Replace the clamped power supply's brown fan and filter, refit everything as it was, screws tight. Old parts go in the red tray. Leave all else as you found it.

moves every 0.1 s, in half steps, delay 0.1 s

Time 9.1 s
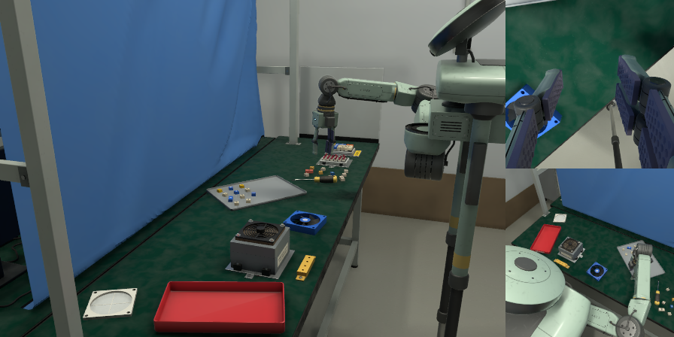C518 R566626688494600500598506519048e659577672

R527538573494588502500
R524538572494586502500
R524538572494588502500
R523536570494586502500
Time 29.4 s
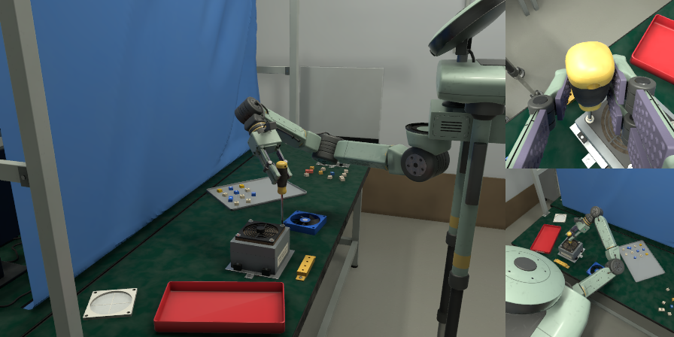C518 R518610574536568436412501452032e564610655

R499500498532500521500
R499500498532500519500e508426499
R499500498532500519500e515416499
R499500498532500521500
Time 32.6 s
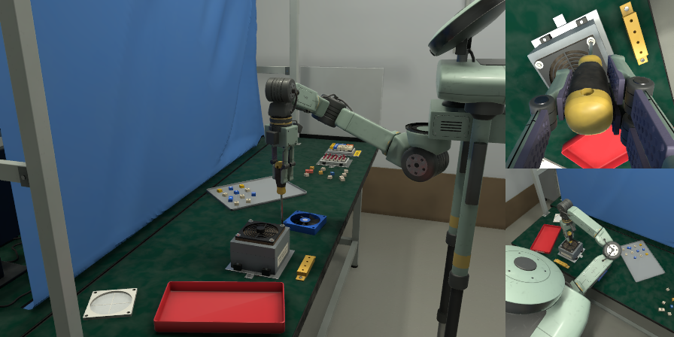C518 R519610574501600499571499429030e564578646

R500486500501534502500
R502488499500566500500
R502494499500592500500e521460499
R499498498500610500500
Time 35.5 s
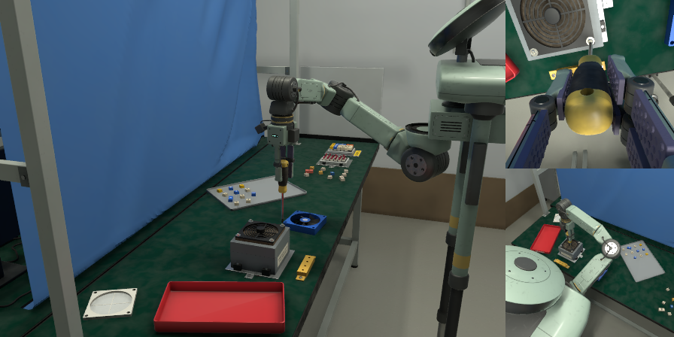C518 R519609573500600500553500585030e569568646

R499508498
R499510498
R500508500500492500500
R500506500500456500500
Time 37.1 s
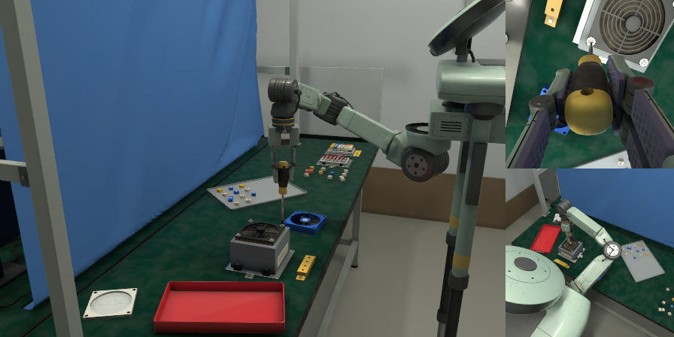C518 R520610573500600500402500478030e565577647

R499504503500392500500e500502500
R498504501500388500500e502498499
R498504501500388500500e497504499
R498504501500388500500e500498500
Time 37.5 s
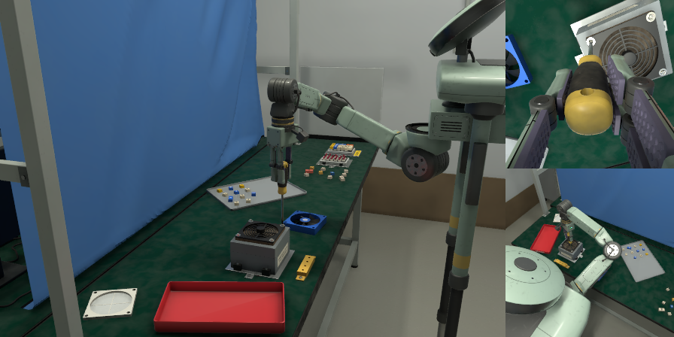C518 R520610573500600500448500415030e565577647

R498504501500388500500e500500500
R498504501500392500500e502496499
R497504499500388500500e497502499
R497504499500388500500
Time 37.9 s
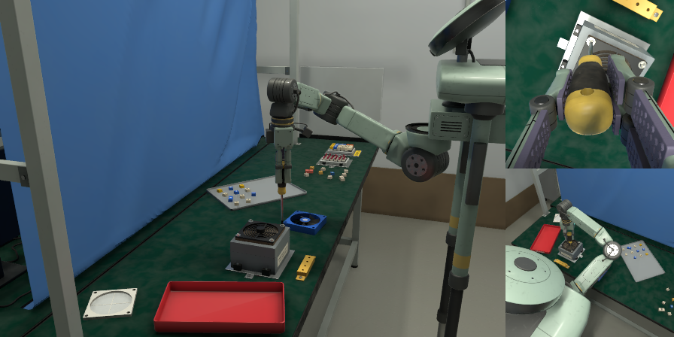C518 R519610573500600500527500404030e565576647

R497504499500398500500
R498504501500434500500
hold
hold
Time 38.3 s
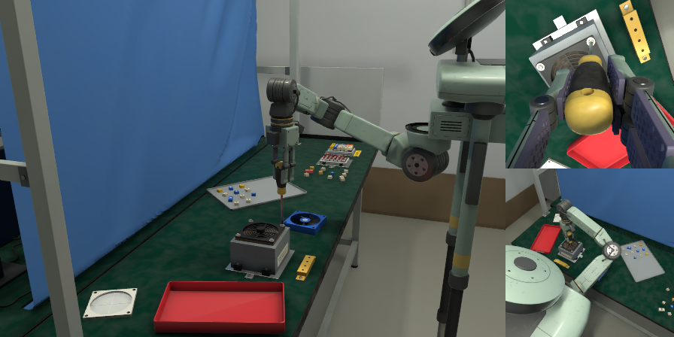C518 R519610573500600500569500427030e562581646

hold
R500496500500498500500
R500492500500506500500
R501492502500550500500
R503494501500594500500
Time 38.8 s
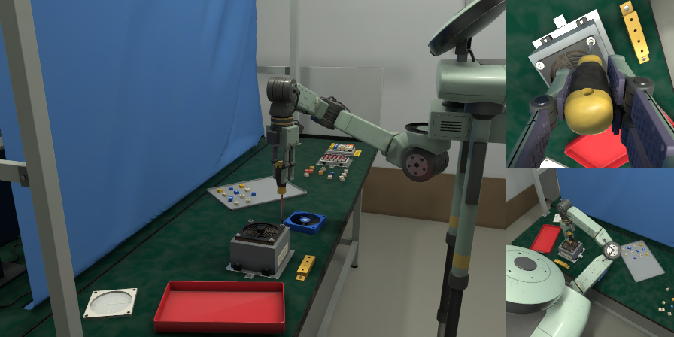C518 R519610573500600500565500424030e563579646

R503498501500616500500e526454502
R502500499500620500500
R500500500500622500500
R502498499500620500500e516470499
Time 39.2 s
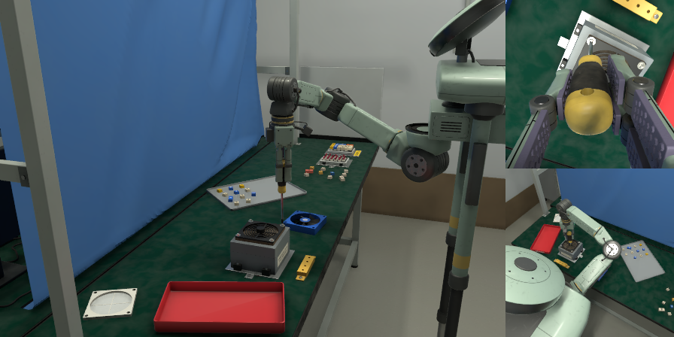C518 R519609573500600500485500401030e568569646

R502498499498618501500e509486501
R502500499500620500500e501502502
R502500499500620500500e498504501
R501500497500622500500e500498500
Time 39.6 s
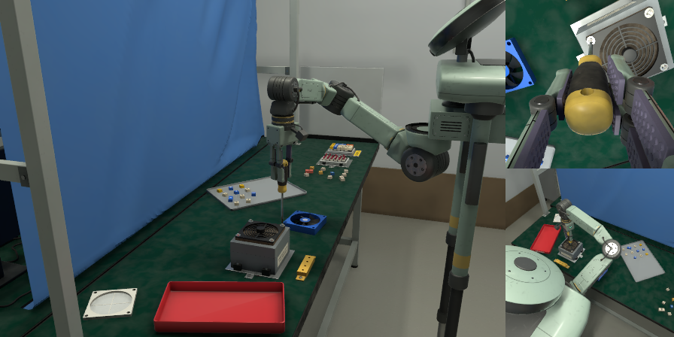C518 R520609573500600500415500448030e569568646

R499498498500622500500e500500500
R499500498500620500500e500502500
R499500498500620500500e498504501
R499498498500618500500e498502501
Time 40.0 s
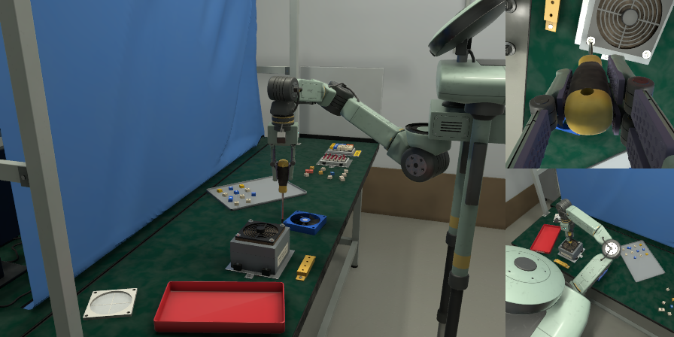C518 R520609573500600500406500535030e569568646

R499500498500618500500e502494499
R499500498500622500500e499500498
R499500498500620500500e502496499
R498500501500618500500e500500500
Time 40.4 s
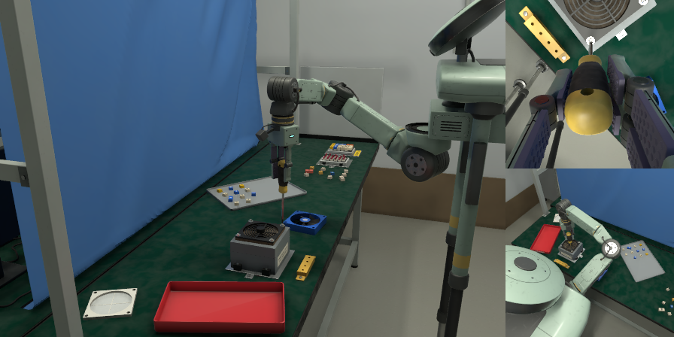C518 R520609572500600500467500595030e569568646

R498498501500620500500e496506499
R498498501500620500500e499500498
R498500501500620500500e499500498
R498500501500614500500e504492499
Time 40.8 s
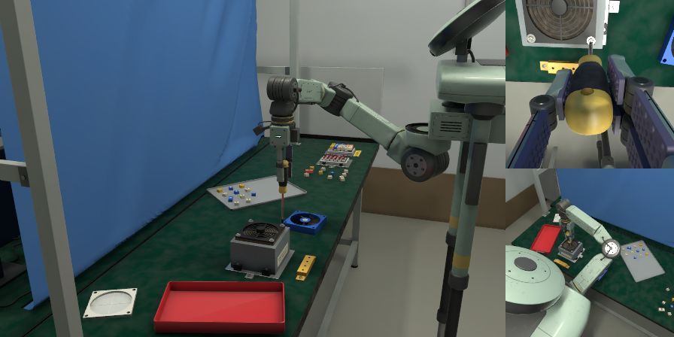C518 R519609573500600500553500585030e569568645

R498506501500570500500
R500510500500516500500
R502508499500456500500
R502504499500408500500
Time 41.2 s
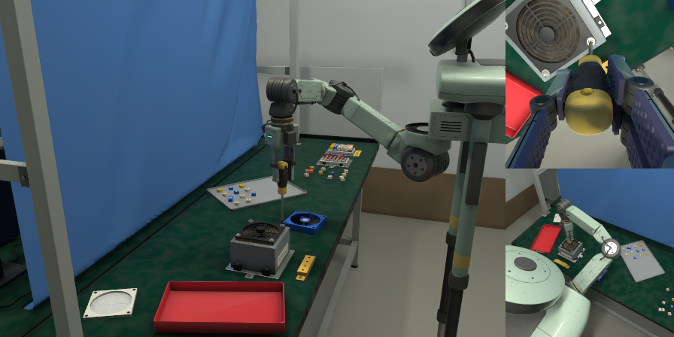C518 R519610573500600500580500560030e569568646

R502504499500382500500
R502504499500378500500e482534502
R500504500500378500500
R501504502500378500500e492518501
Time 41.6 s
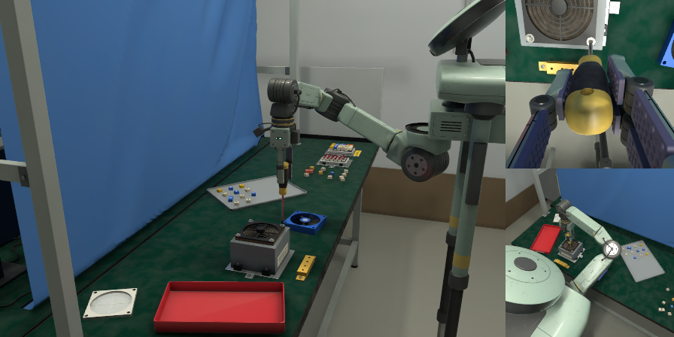C518 R520610572500600500509500600030e565576646

R501504502500376500500e496512501
R503504501500378500500e501502502
R501504502500380500500e501502502
R501504502500376500500e503498503
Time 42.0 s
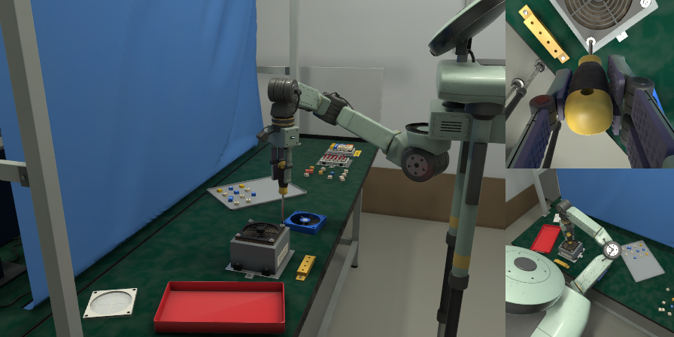C518 R520610573500600500428500570030e565577646

R501504502500378500500e498506501
R501504502500378500500e501502502
R499504503500380500500e503498501
R499504503500376500500e501502502
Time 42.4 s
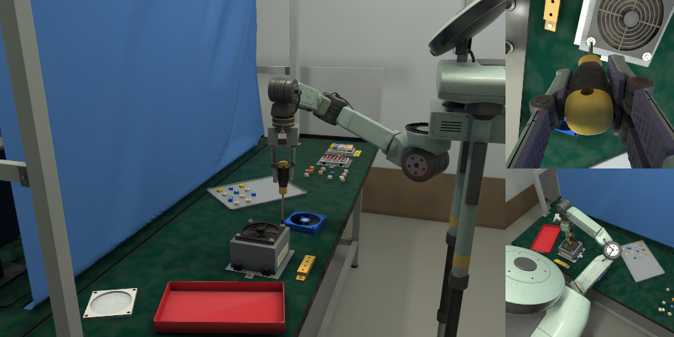C518 R520610573500600500401500488030e565576647

R499504503500378500500e498504501
R498504501500376500500e498504501
R498504501500380500500e502496499
R498504501500380500500e497504499
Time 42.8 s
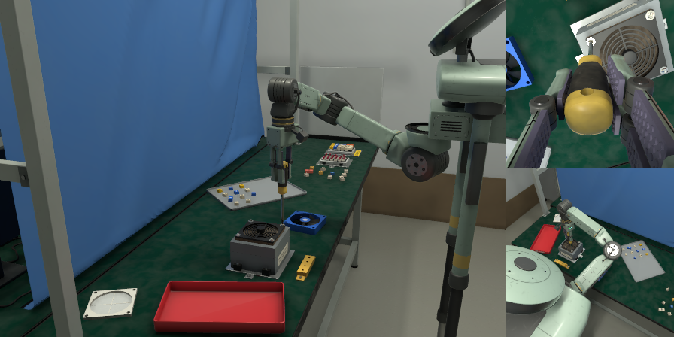C518 R520610573500600500447500415030e565576647

R498504501500378500500e500500500
R498504501500380500500e496508499
R498504501500380500500e491518499
R497504499500388500500e497502497
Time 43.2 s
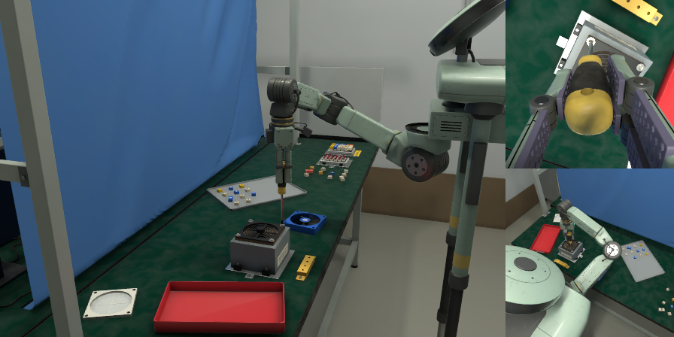C518 R519610573500600500532500405030e564578647

R497504499502426499500
hold
R500504500500494500500
hold
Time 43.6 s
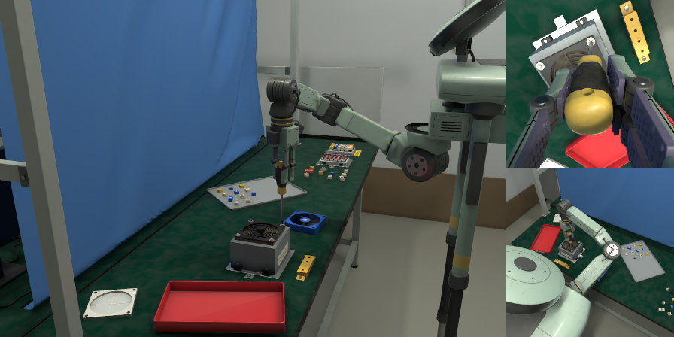C518 R519610573500600500569500427030e564578646

R500502500
R500496500
R500492500500506500500
R501490502500548500500
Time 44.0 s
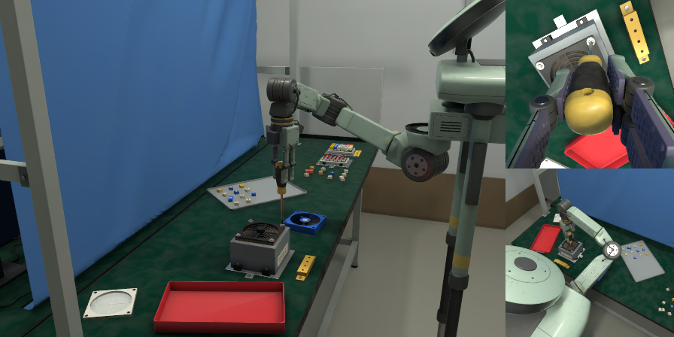C518 R519610573500600500568500426030e564577646

R501494502500594500500
R503498501500616500500e527450499
R502500499500620500500
R502500499500622500500e515476499
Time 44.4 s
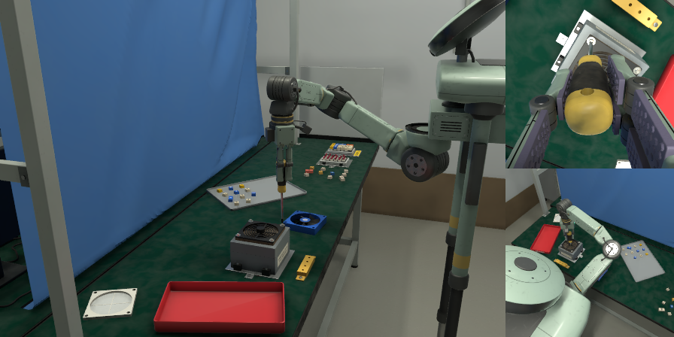C518 R519609573500600500497500400030e569568646

R502500499500620500500e504494501
R502500499500622500500e503498501
R502498499500618500500e496508501
R502498499500620500500e501502502
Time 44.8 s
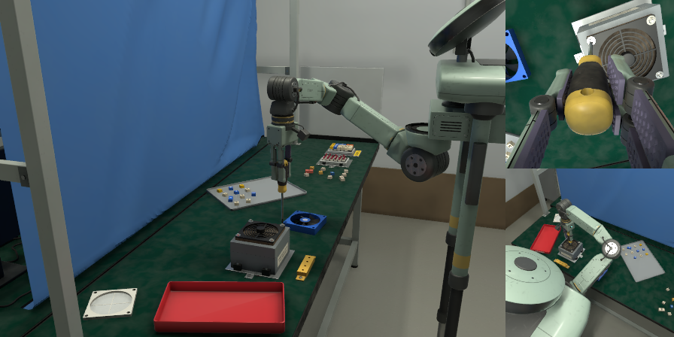C518 R520609573500600500421500439030e569568646

R500500500500620500500e500500500
R499500498500620500500e500498500
R501500497500620500500e500498500
R499500498500620500500e498504501
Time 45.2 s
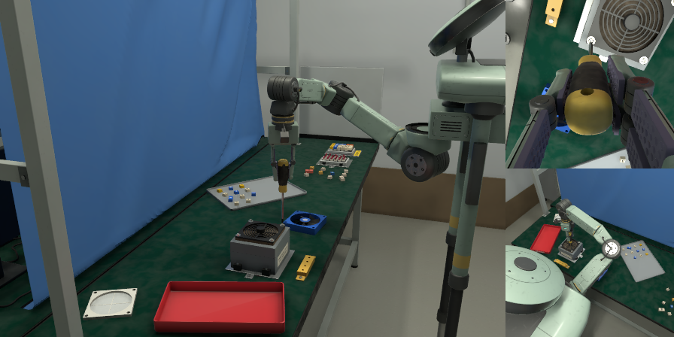C518 R520609573500600500403500524030e569567646

R499500498500618500500e500502500
R499500498500620500500e499500498
R499498498500620500500e499500498
R497498499500618500500e499498498
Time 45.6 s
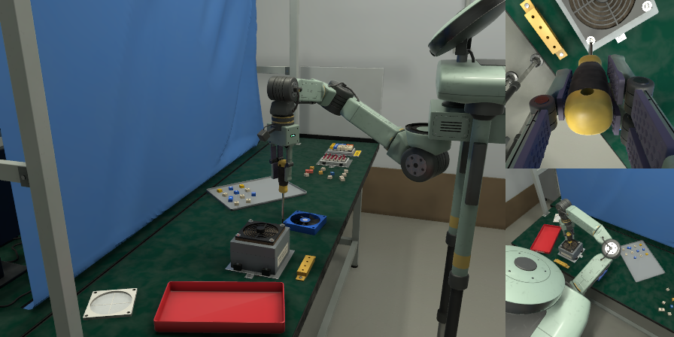C518 R520609573500600500457500590030e569568646

R497500499500620500500e496504499
R498500501500620500500e498504501
R498500501500620500500e502498499
R498500501500622500500e499500498
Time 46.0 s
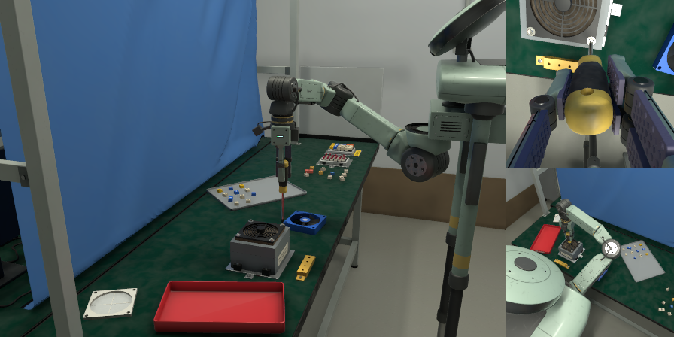C518 R519609573500600500543500590030e569568645

R500500500500610500500e502496499
R500506500500568500500
R500510500500518500500
R500508500500456500500
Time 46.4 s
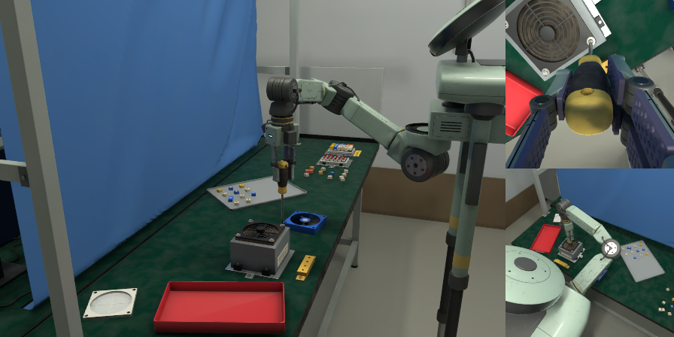C518 R519610573500600500582500557030e569567646

R500504500500406500500
R500504500500384500500
R502504499500380500500
R502504499500378500500
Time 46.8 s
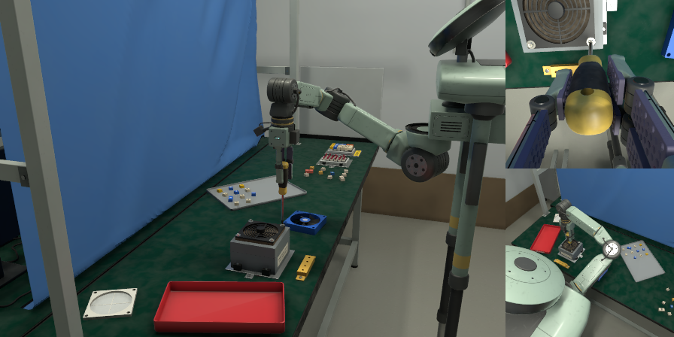C518 R519610572500600500520500598030e565575646

R503504501500376500500e494512502
R501504502500380500500e501502502
R501504502500378500500e506496504
R501504502500378500500
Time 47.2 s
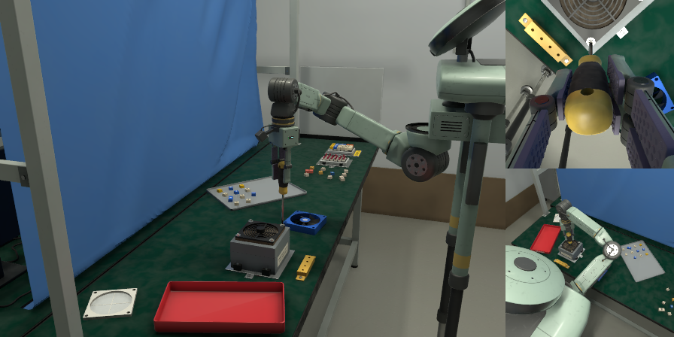C518 R520610573500600500436500577030e565577646

R501504502500378500500e501502502
R501504502500376500500e504494501
R501504502500378500500e503496501
R499504503500380500500e498504501
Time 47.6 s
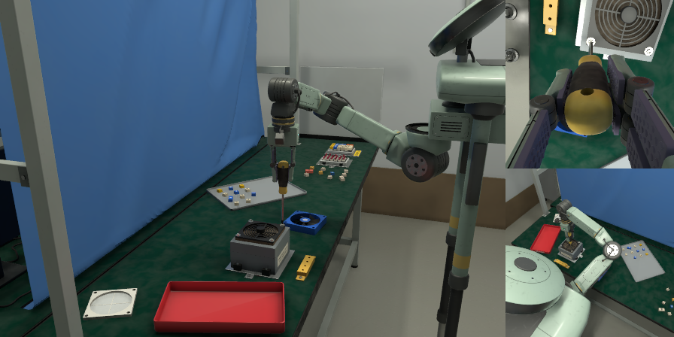C518 R520610573500600500400500499030e565577647

R499504503500380500500e498504501
R499504503500380500500e502496499
R498504501500378500500e498504501
R498504501500380500500e497502499
